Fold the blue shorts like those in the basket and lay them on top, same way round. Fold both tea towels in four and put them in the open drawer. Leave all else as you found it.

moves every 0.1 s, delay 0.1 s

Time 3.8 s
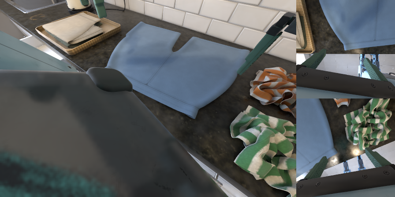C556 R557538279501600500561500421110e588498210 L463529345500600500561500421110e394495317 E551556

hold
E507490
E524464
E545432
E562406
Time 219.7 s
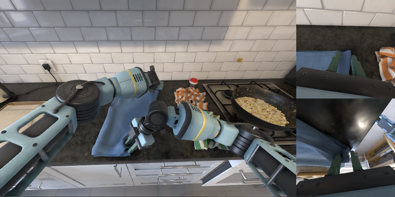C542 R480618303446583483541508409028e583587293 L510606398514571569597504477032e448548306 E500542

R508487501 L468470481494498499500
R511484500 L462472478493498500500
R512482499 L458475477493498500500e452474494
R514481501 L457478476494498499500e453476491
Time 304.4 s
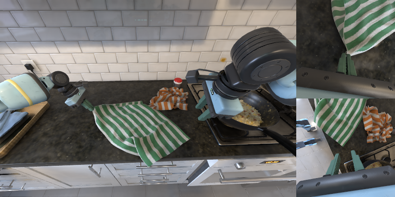C542 R545571310494596526508475596033e621536280 L422617356543590500499501400002e378555283 E500542

L508500498 B502508500
L509500498 B502509500
L510500499 B502510500
L511500498 B502511500
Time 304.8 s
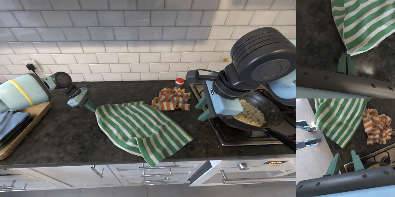C542 R545571310494596526508475596033e622536280 L426617356543590500499501400002e379555283 E500542

L512500497 B502513499
L513500497 B502513499
L514500498 B502514500
L515500498 B503514500
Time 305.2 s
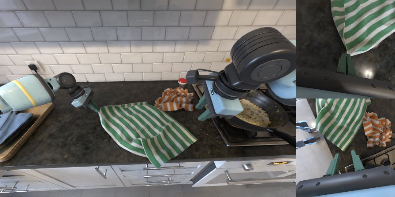C542 R545571310494596526508474596033e622536280 L432617354543590500499501400002e379555284 E500542

L515500497e503497503 B503515500
L515500497e503496504 B503516500
L516500497 B503516500
L516501497 B503516500
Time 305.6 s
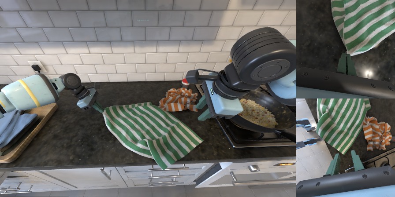C542 R545571310494596526508475596033e622536280 L439617353543590500499501400002e381554285 E500542

L517499497 B503516500
L517499497 B503517500
L517500497 B503517499
L516500497 B503516499
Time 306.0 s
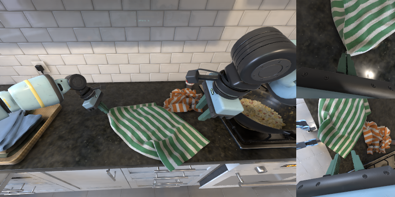C542 R545571310494596526508474596033e622536280 L446616352543591501499501400002e383554287 E500542

L516500497 B503516500
L516500497 B503516500
L515500497 B503515500
L515500497 B503515500
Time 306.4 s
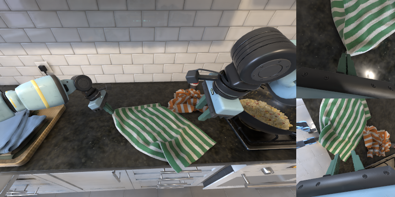C542 R545571310494596526508475596033e622536280 L453617350542591500499501400002e385555289 E500542

L515500497e506496505 B503514500
L514500497 B502514500
L513499498 B502513500
L511501497 B502512500
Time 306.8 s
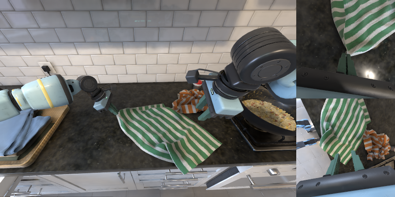C542 R545571310494596526508475596033e622536280 L459617349542591500499501400002e387554291 E500542

L510500498 B502511499
L511500498 B502510499
L510500499 B502509500
L508500499 B502508500
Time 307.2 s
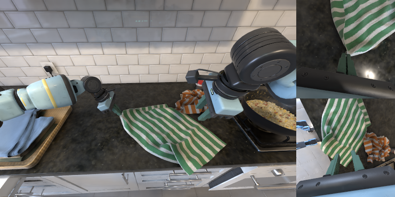C542 R545571310494596526508475596033e622536280 L464617348543591500499501400002e389554292 E500542

L506500499 B501507500
L505500499 B501505500
L504500499 B501504500
L503500499
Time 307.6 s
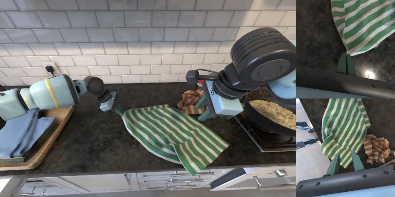C542 R545571310494596526508474596033e622536280 L466617348543590501499501400002e390554293 E500542

L502500500 B500501500
hold
hold
hold
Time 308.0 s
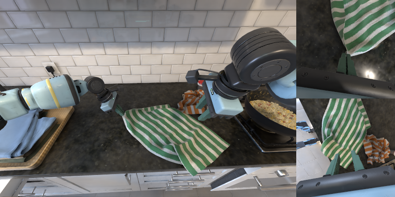C542 R545571310494596526508474596033e622536280 L466617348543591501499501400002e390554293 E500542

hold
R496509514498498500500
R493518529497497499500
R492523535496496499500
R491522535496496499500
